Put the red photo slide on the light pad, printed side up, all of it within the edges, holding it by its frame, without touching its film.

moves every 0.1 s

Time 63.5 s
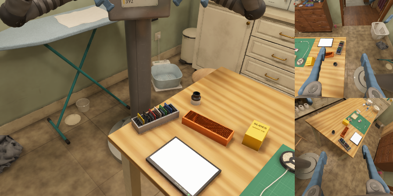C539 R464569469562568462490458410124e364583492 L538571480449563441438520576124e625593532

R500500500500500500460
R502502498502502499460
R505504494506504498460
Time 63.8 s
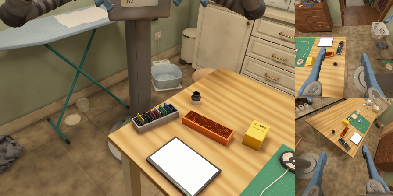C539 R464569469562568462490458410124e364583492 L538571480449563441438520576124e625593532

R510509488512508496500
R514514483517512495460
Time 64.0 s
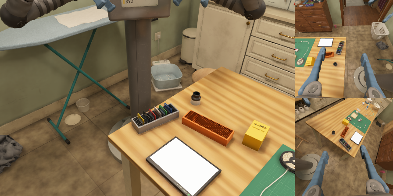C539 R465570468562569463486463408100e365584491 L538571480449563441438520576124e625593532

R517519479522516494464
R520523476526520493500
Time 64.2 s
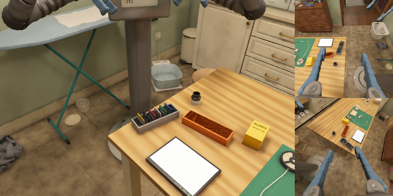C539 R468573465562571466478474406066e368585488 L538571480449563441438520576124e625593532

R521526474528522493500
R522528473529523493500
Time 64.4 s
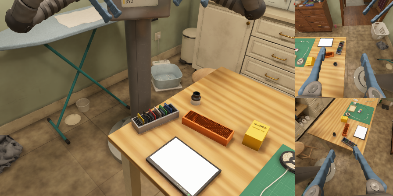C539 R471577461561574470466490406064e372588486 L538571480449563441438520576124e625592532

R522529474529524494500e530520484
R522530474529525495500
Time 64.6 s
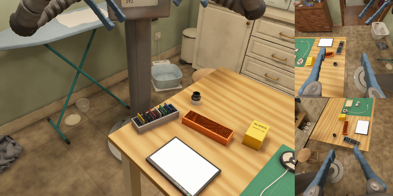C539 R475581456560576475455507411064e377590483 L538571480449563441438520576124e625592532

R521531475529525496500
R520531475528526497500
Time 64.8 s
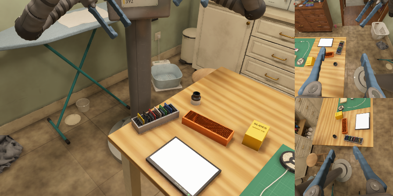C539 R478586452559578480443522421064e382593481 L539571480449563441438520576124e625592532

R520532476528526497500
R520532476527526498500
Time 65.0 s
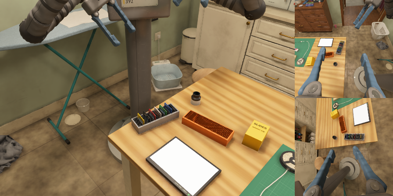C539 R481591448557580484433534434064e386596479 L538571480449563441438520576124e625592532

R520534476527526499500
R519534477527527500500e531516492
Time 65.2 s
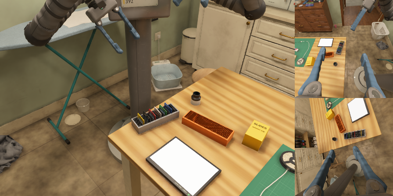C539 R484596445556582489426544450064e391598478 L538571480449563441438520576124e625592532

R519534478527527501500e530514493
R518534478527527502500e526508493
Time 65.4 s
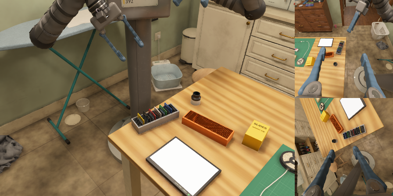C539 R488602441555583493419550469064e396601477 L538571480449563441438520576124e625592532

R517535478526527503500e524505493
R517536479526528504500e521501493
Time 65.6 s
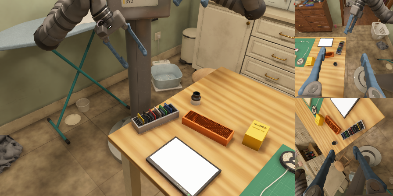C539 R490607437553585498416552489064e400602475 L538571480449563441438520576124e625592532

R517537480525528505500e522501493
R516537480525528505500e523501493
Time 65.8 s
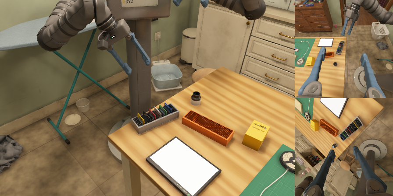C539 R493613434551586503414550510064e403602474 L538571480449563441438520576124e625592532

R515537481525528506500e522499493
R515538482524529507500e525500494
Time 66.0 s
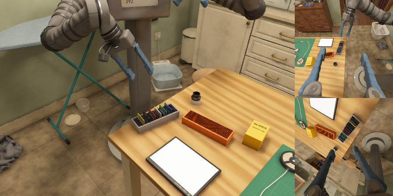C539 R496619431549587508416545530064e407602473 L538571480449563441438520576124e625592532

R514538482524529508500e526500494
R514539483523529509500e527498494
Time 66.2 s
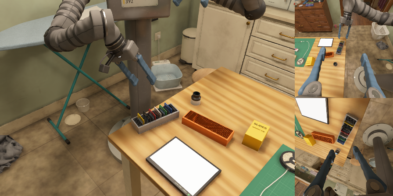C539 R498625428547588512420536548064e411602472 L538571480449563441438520576124e625592532

R513540484523529509500e528498494
R512541486523529510500e530498495
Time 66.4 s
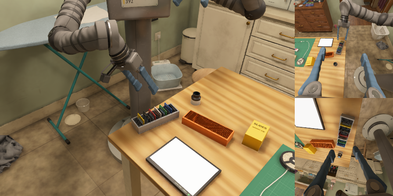C539 R500632426544588517427524564064e416601471 L538571480449563441438520576124e625592532

R510539488520526510500e527497495
R508535490516522509500e524497496
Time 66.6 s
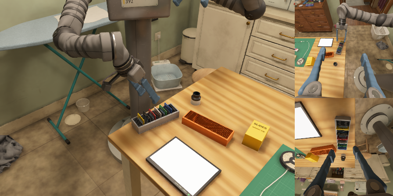C539 R502638423542588522437511577064e421601470 L538571480449563441438520576124e625592532

R506530492510515507500
R504525494
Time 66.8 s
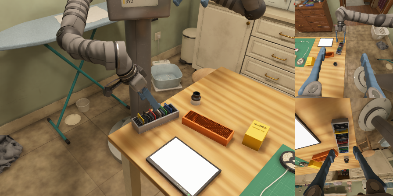C539 R503643422541588524445502584064e424600470 L538571480449563441438520576124e625592532

R503519496
R502513498
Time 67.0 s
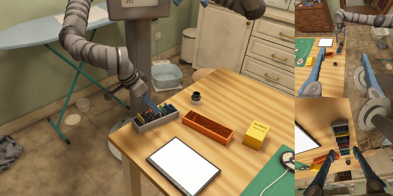C539 R504647421540588525448500585064e426601470 L539571480449563441438520576124e625593532

R501507499
R500503499500500500500
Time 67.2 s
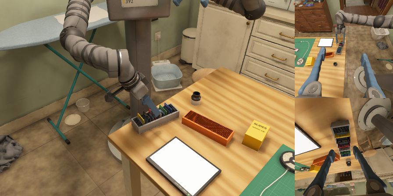C539 R504648421540588524448500585064e426601470 L539571480449563441438520576124e625593532

hold
hold
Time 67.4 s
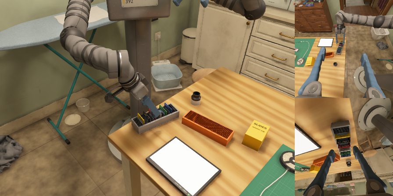C539 R504649421540588525448500585064e427601470 L538571480449563441438520576124e625593532

hold
R499506501500502500500
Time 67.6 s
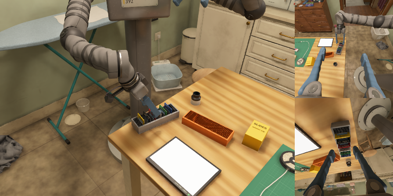C539 R504649421540588525448500585064e427601470 L538571480449563441438520576124e625593532

R498513502500503500500
R498518502500503500500
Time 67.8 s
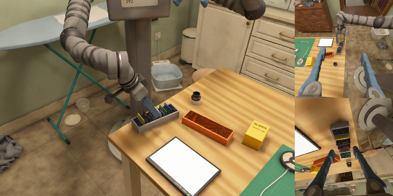C539 R504651421540588524449500586064e426602471 L538571480449563441438520576124e625593532

R498519501
R499516501
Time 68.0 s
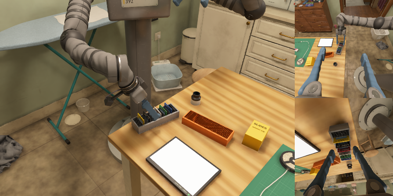C539 R503654421541588523450500587064e426604471 L538571480449563441438520576124e625593532

R500513500
R500508500
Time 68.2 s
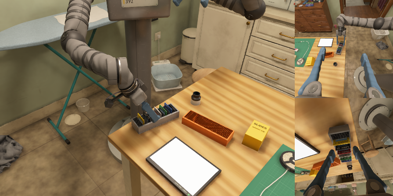C539 R503656421541588523450500587064e426605472 L538571480449563441438520576124e625593532

R500506500
hold
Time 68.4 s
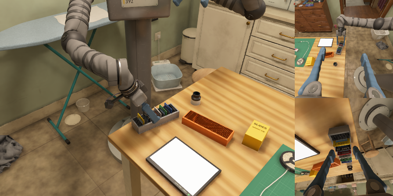C539 R503657421541588523450500587064e426605472 L538571480449563441438520576124e625593532

hold
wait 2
R500500500500500500481
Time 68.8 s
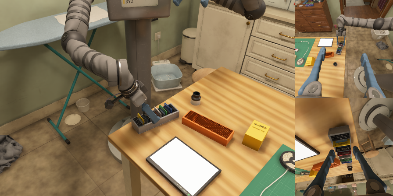C539 R503657421541588523450500587064e426606472 L538571480449563441438520576124e625593532

hold
hold
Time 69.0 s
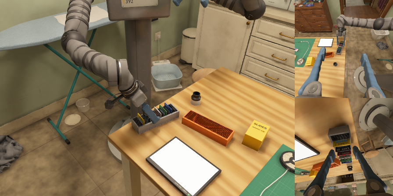C539 R503657421541588523450500587057e426606472 L538571480449563441438520576124e625593532

hold
hold
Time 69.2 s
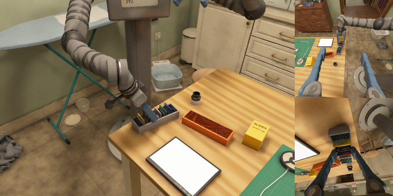C539 R503657421541588523450500587049e426606472 L538571480449563441438520576124e625593532

hold
R500497500500500500495
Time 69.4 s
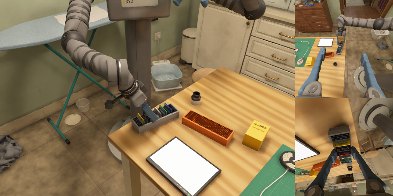C539 R503657421541588523450500587048e426606472 L538571480449563441438520576124e625593532

R500491500
R501480501
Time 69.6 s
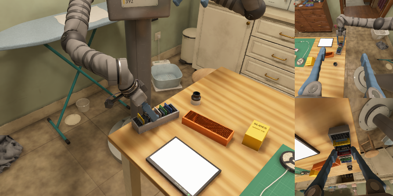C539 R503655421541588523450500587048e426605472 L538571480449563441438520576124e625593532

R501467501
R501459501
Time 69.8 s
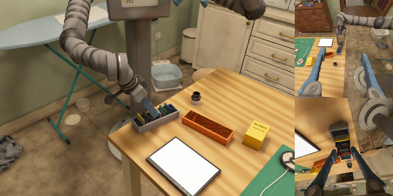C539 R504650422541588523450500587048e425604471 L538571480449563441438520576124e625593532

R501459500
R501469500
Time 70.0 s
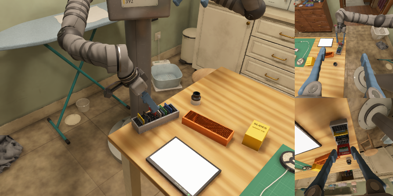C539 R504644422541588523450500587048e424601470 L538571480449563441438520576124e625593532

R500481500
hold
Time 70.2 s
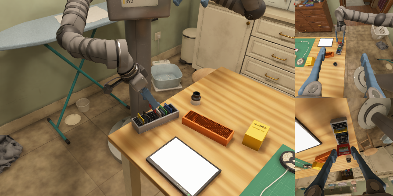C539 R504641422541588523450500587048e424599469 L539571480449563441438520576124e625593532

hold
hold
hold
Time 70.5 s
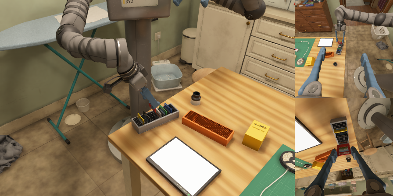C539 R504640422541588523450500587048e424598469 L538571480449563441438520576124e625593532

R503499495497497501500
R505498489493493502500
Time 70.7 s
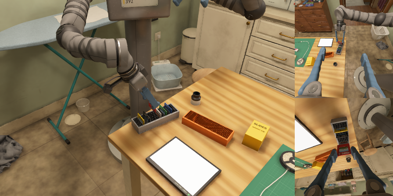C539 R504640421540589523449501586048e424598469 L538571480449563441438520576124e625593532

R510497481487488504500
R512497474482483505500
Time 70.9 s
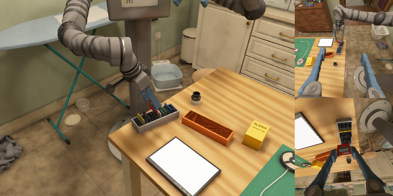C539 R505640418537591519443506582048e426595468 L538571480449563441438520576124e625593532

R516497468477479507500
R517497463474476507500
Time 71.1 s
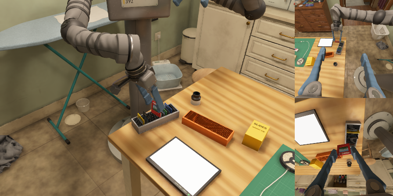C539 R508639413532594512433513573048e430592466 L538571480449563441438520576124e625593532

R519498461472474508500
R519499459471474508500e523477496
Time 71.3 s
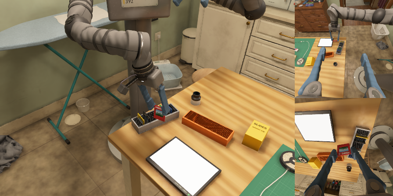C539 R511639407527596502423520560048e435588466 L538571480449563441438520576124e625592532

R520502458471474508500e521481498
R520503458471474508500
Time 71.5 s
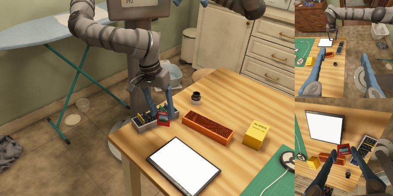C539 R514640400523597491414525545048e439584465 L538571480449563441438520576124e625592532

R520506459471473508500
R520508459471473508500e514498502
